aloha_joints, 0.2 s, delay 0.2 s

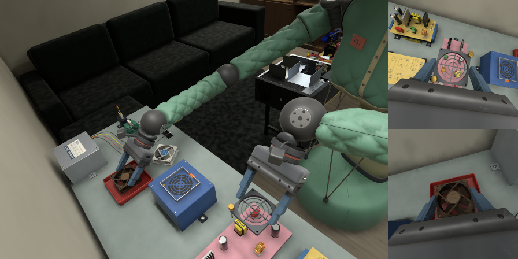R joints 65 13 -54 64 -144 56 22, 1126 11 44, 72 26 -64, 34 -94 0, 79. L joints 100 61 -97 114 -125 79 77, 831 369 181, 62 23 -75, 34 -94 0, 79. Torso joints 544. Camera 991 620 670, -16 -74 -65, -93 34 -15
[1.751, 1.061, -1.687, 1.995, -2.179, 1.379, 1.348, 0.71, 1.141, 0.220, -0.938, 1.114, -2.508, 0.974, 0.390, 0.72, 0.544]

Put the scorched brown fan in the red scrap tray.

[1.751, 1.062, -1.687, 1.995, -2.179, 1.379, 1.348, 0.62, 1.132, 0.218, -0.942, 1.109, -2.513, 0.963, 0.391, 0.84, 0.544]
